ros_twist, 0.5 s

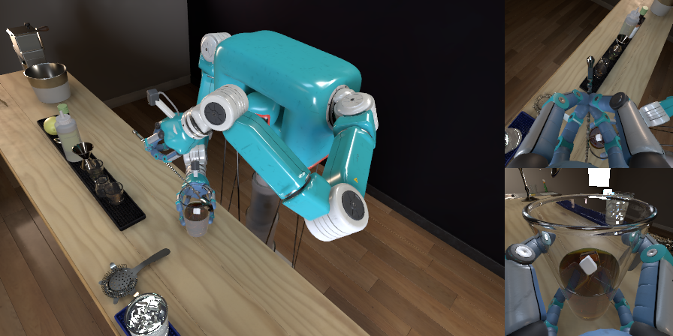R 399 78 1116, 58 79 -20, 49 -53 -69, 101, tips 0 -62 123, 61 0 123, 0 52 123, -50 0 123. L 485 55 1378, 34 -66 -67, -29 -75 60, 1, tips 0 7 121, 7 0 122, 0 -8 122, -8 0 122. Camera 751 577 1821, -57 -50 -65, -71 70 8

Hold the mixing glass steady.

right_twist: {linear: {x: 0.000, y: 0.000, z: 0.000}, angular: {x: 0.00, y: 0.00, z: 0.00}}
right_gripper: {position: 0.086}
right_thumb: {thumb_x: 0.000, thumb_y: 0.000, thumb_z: 0.000}
right_index: {index_x: 0.000, index_y: 0.000, index_z: -0.002}
right_middle: {middle_x: 0.000, middle_y: 0.000, middle_z: 0.000}
right_ring: {ring_x: 0.000, ring_y: 0.000, ring_z: 0.002}
left_twist: {linear: {x: -0.075, y: 0.010, z: 0.096}, angular: {x: -0.51, y: -0.34, z: -0.16}}
left_gripper: {position: 0.000}
left_thumb: {thumb_x: 0.000, thumb_y: 0.003, thumb_z: 0.002}
left_index: {index_x: 0.004, index_y: 0.000, index_z: 0.004}
left_middle: {middle_x: 0.000, middle_y: -0.004, middle_z: 0.004}
left_ring: {ring_x: -0.004, ring_y: 0.000, ring_z: 0.004}
